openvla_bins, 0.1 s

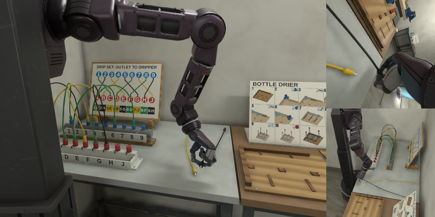R 123 186 674, -20 98 -9, 94 16 -31, 3, tips 15 27 90, 15 48 92, 6 38 53, -8 34 48, -18 34 43. Base. Camera 420, -1 -96 -27

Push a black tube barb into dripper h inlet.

124 119 128 141 124 131 0 128 129 127 128 127 127 128 128 128 128 128 128 128 128 128 128 128 128
